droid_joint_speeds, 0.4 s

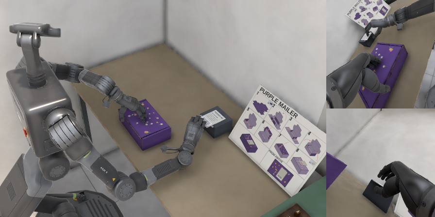R joints 25 19 -13 67 137 -38 -112, 625 -167 863, 71 56 -42, 33 26 91, 28, tips 15 25 124, 21 68 126, 4 68 126, -13 69 121, -28 72 109. L joints 48 30 -66 125 29 -81 44, 383 8 870, 4 -3 -100, -82 57 -4, 81, tips 15 -1 125, 20 -98 126, 4 -96 125, -13 -94 122, -27 -95 107. Torso joints 289. Base. Camera -180 -1239 2166, 38 64 -67, 86 -51 0

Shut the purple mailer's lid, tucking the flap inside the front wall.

[0.00, 0.00, 0.00, 0.00, 0.00, 0.00, 0.00, 0.71, 0.000, 0.000, 0.000, 0.000, 0.000, 0.000, 0.000, 0.000, 0.000, 0.000, 0.000, 0.000, 0.000, 0.000, 0.000, 0.00, -0.01, 0.00, -0.03, 0.02, -0.01, -0.01, 0.11, 0.000, 0.000, 0.000, 0.003, 0.009, 0.000, -0.001, -0.003, -0.001, 0.000, 0.000, 0.000, 0.000, 0.000, 0.000, 0.000, 0.000, 0.000, 0.000]
